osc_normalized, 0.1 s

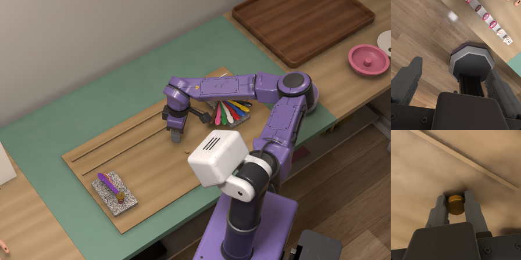R 383 -497 29, 0 0 -100, 15 -99 0, 26. L 520 266 326, 0 0 -100, 0 -100 0, 94. Base. Camera -48 624 1655, 19 -57 -80, -93 -37 4

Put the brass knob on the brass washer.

[0.011, 0.043, 0.019, 0.001, 0.000, 0.251, 1.00, 0.000, 0.000, 0.000, 0.000, 0.000, 0.000, -1.00, 0.000, 0.000, 0.000]
